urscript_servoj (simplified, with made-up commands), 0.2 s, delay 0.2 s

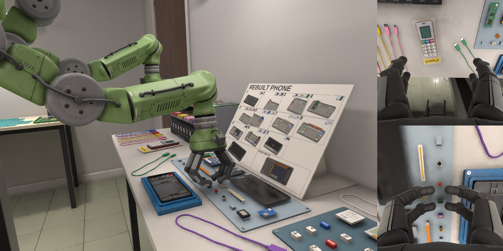R joints -14 -16 57 55 129 122 -30, 470 -146 22, 0 -17 -99, -100 -1 0, 16, tips 18 -16 131, 18 16 131, -18 16 131, -18 -17 131. L joints 15 -33 89 58 63 -152 138, 432 289 173, 0 0 -100, 0 -100 0, 126, tips 18 74 147, 18 -74 147, -18 -74 147, -18 74 147. Torso joints 731. Base. Camera 207 -693 303, 34 92 -19, 93 -36 -5
right: servoj([-0.2363, -0.2807, 0.9971, 0.9660, 2.2428, 2.1237, -0.5245])
right: rq_move(222)
right: set_thumb([0.018, -0.016, 0.131])
right: set_index([0.018, 0.016, 0.131])
right: set_middle([-0.018, 0.016, 0.131])
right: set_ring([-0.018, -0.017, 0.131])
left: servoj([0.2552, -0.5736, 1.5562, 1.0109, 1.1005, -2.6446, 2.4159])
left: rq_move(0)
left: set_thumb([0.018, 0.074, 0.147])
left: set_index([0.018, -0.074, 0.147])
left: set_middle([-0.018, -0.074, 0.147])
left: set_ring([-0.018, 0.074, 0.147])
set_torso([0.731])
set_base([0.000, 0.000, 0.0000])

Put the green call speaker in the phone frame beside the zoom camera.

right: servoj([-0.2370, -0.2693, 0.9738, 0.9614, 2.2556, 2.1022, -0.5046])
